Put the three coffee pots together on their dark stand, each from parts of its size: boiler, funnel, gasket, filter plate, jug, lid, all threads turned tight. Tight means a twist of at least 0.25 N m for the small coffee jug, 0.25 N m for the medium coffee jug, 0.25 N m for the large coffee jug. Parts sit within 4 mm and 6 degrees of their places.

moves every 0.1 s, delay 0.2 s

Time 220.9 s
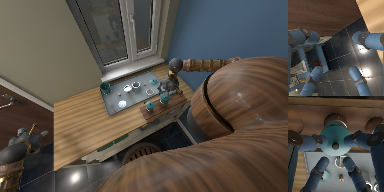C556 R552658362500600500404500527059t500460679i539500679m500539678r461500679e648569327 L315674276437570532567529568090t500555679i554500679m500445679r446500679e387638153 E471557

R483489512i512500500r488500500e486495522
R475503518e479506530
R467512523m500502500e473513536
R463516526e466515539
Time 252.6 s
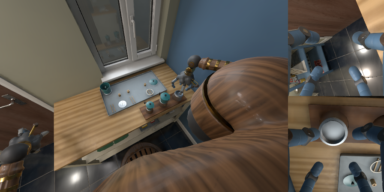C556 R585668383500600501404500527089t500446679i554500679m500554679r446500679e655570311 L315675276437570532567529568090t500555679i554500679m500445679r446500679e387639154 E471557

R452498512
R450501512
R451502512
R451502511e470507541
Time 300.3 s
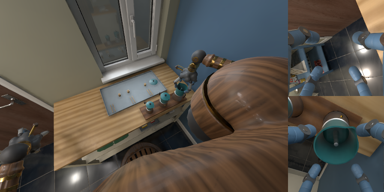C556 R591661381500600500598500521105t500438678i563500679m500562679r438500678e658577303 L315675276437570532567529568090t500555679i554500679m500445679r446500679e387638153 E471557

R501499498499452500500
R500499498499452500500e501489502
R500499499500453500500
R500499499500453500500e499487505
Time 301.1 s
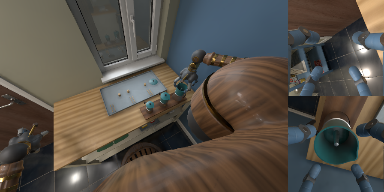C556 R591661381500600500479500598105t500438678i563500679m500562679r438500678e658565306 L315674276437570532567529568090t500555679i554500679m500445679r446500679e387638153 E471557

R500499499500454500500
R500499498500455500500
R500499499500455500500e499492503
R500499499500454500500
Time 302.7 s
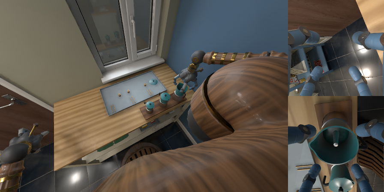C556 R591663381500600500462500407105t500438678i563500679m500562679r438500678e656554310 L315675276437570532567529568090t500555679i554500679m500445679r446500679e387638153 E471557

R500510499
R500504498501500500500
R500500498
hold
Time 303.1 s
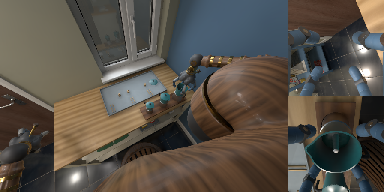C556 R591669381500600500470500405105t500438678i563500679m500562679r438500678e656558311 L315675276437570532567529568090t500555679i554500679m500445679r446500679e387638153 E471557

R500499499
Rt500504500i496500500m500496500r504500500
Ri495500500m500495500
Rt500504500r505500500
Rt500504500i495500500m500495500r505500500
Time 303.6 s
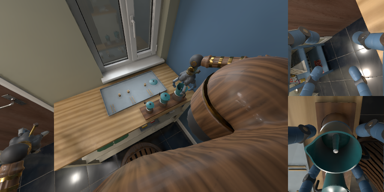C556 R591669381500600500470500405103t500439679i562500679m500561679r438500678e656558310 L315675276437570532567529568090t500555679i554500679m500445679r446500679e387638153 E471557

Rt500504500i495500500m500495500
Rt500504500i495500500m500495500r504500500
Rt500499500i500501500m500501500r499500500
Rt500505499i491500498m500491498r508500498
Rt500513497i481500495m500481495r519500495
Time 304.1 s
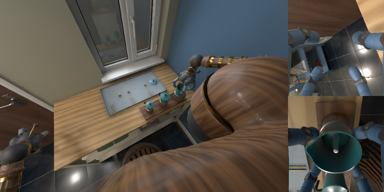C556 R591669381500600500470500405089t500445678i554500679m500554679r446500678e656558310 L315675276437570532567529568090t500555679i554500679m500445679r446500679e387638153 E471557

Rt500520494i472500491m500472491r528500491
hold
R500501499
R500502499500505500500r526500492e499501502
R500502499500516500500e499503502
R500502499500528500500
R500503499500539500500
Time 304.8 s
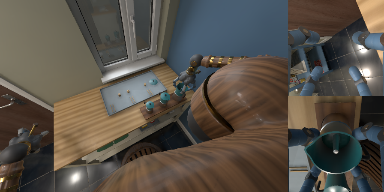C556 R591668382500600500460500408088t500446678i554500678m500554678r446500678e656558311 L315674276437571532567529568090t500555679i554500679m500445679r446500679e387638154 E471557

R500503499500546500500e502511497
R500503498500549500500
R500504499500549500500
R500503499500549500500e501514497
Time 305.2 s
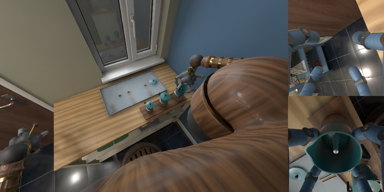C556 R591669381500600500412500452088t500446678i554500678m500554678r446500678e657563309 L315675276437570532567529568090t500555679i554500679m500445679r446500679e387638154 E471557

R500503499500549500500
R500504499500548500500e502514495
R500503498500548500500e501513496
R500503499500548500500
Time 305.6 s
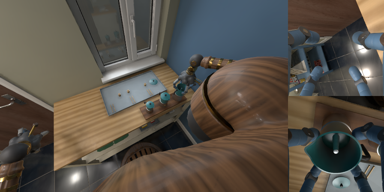C556 R591668382500600500401500516088t500446678i554500678m500554678r446500678e657567308 L315675276437570532567529568090t500555679i554500679m500445679r446500679e387638154 E471557

R500504499500548500500
R501503498500549500500e500517495
R500503498500549500500
R500503498500548500500e499516496
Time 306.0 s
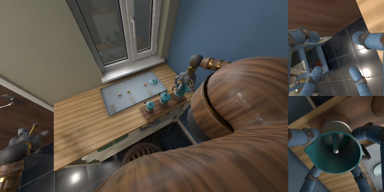C556 R591669382500600500437500578088t500446678i554500678m500554678r446500678e657573306 L315675276437570532567529568090t500555679i554500679m500445679r446500679e387638154 E471557

R500503498500548500500
R500503498500549500500
R500503498500548500500e498520495
R500503498500547500500
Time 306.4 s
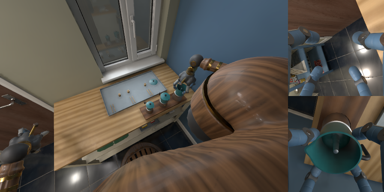C556 R591669382500600500506500600088t500446678i554500678m500554678r446500678e657580304 L315675276437570532567529568090t500555679i554500679m500445679r446500679e387638154 E471557

R500503498500546500500e498516496
R500503498500546500500e499508498
R500503498500546500500e499502500
R500503498500546500500e499501501
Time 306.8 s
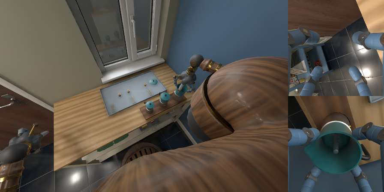C556 R591669382500600500570500571088t500446678i554500678m500554678r446500678e656587302 L315675276437570532567529568090t500555679i554500679m500445679r446500679e387638154 E471557

R500503498500546500500e500501500
R500503498500547500500e500501500
R500503498500546500500e499501501
R500503498500541500500e499502501
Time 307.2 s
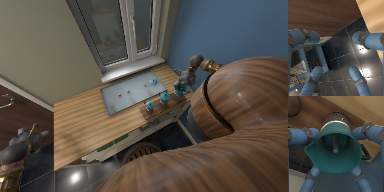C556 R591669382500600500600500508088t500446678i554500678m500554678r446500678e657587301 L315675276437570532567529568090t500555679i554500679m500445679r446500679e387638154 E471557

R500503499500534500500e499502501
R500503499500521500500
R500503498500508500500
R500503498500502500500
